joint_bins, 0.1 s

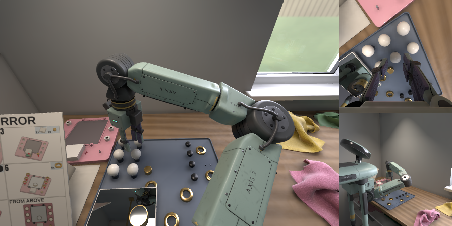R joints 44 108 -63 118 -61 104 21, 573 126 99, 1 1 -100, 88 -48 0, 38. Torso joints 496. Base. Camera 244 0 444, 83 0 -56, 0 -100 0

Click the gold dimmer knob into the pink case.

139 125 130 139 130 126 117 81 127 128 128 128
